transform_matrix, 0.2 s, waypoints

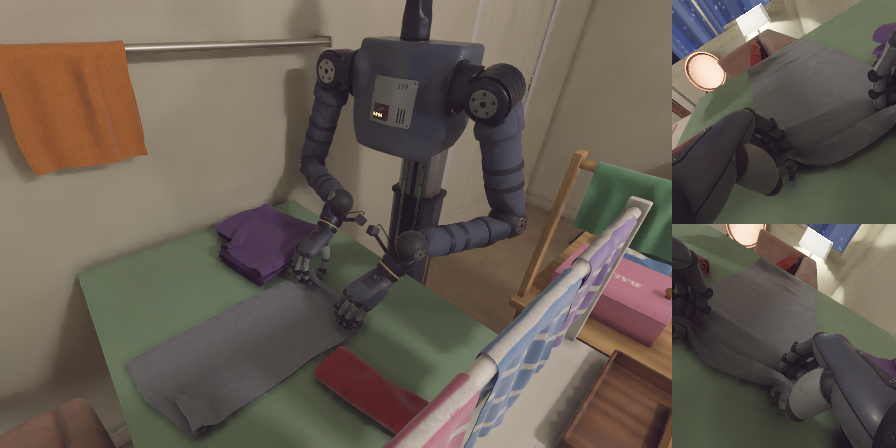R 382 -21 815, 18 18 -97, 98 -15 15, 23, tips 16 33 122, 21 69 125, 4 73 124, -13 74 121, -28 76 109. L 417 127 815, 12 -23 -97, -98 15 -15, 19, tips 16 -35 122, 21 -68 124, 4 -71 124, -13 -74 122, -28 -75 109. Base. Camera 905 490 1441, -65 -55 -53, -66 75 3
right matrix: 0.118 0.977 0.175 0.382 0.972 -0.150 0.183 -0.021 0.205 0.149 -0.967 0.815; gripper: 0.023; thumb: 0.016 0.033 0.122; index: 0.021 0.069 0.125; middle: 0.004 0.073 0.124; ring: -0.013 0.074 0.121; little: -0.028 0.076 0.109
left matrix: -0.183 -0.976 0.116 0.417 -0.962 0.153 -0.225 0.127 0.202 -0.153 -0.967 0.815; gripper: 0.019; thumb: 0.016 -0.035 0.122; index: 0.021 -0.068 0.124; middle: 0.004 -0.071 0.124; ring: -0.013 -0.074 0.122; little: -0.028 -0.075 0.109
base: 0.000 0.000 0.000

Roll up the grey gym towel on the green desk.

right matrix: 0.115 0.976 0.187 0.384 0.971 -0.150 0.185 -0.022 0.209 0.160 -0.965 0.815; gripper: 0.035; thumb: 0.015 0.023 0.125; index: 0.021 0.071 0.126; middle: 0.004 0.071 0.125; ring: -0.013 0.072 0.121; little: -0.028 0.074 0.109
left matrix: -0.184 -0.975 0.123 0.419 -0.961 0.152 -0.230 0.127 0.206 -0.161 -0.965 0.814; gripper: 0.036; thumb: 0.015 -0.022 0.125; index: 0.021 -0.072 0.125; middle: 0.004 -0.072 0.125; ring: -0.013 -0.072 0.122; little: -0.028 -0.074 0.109
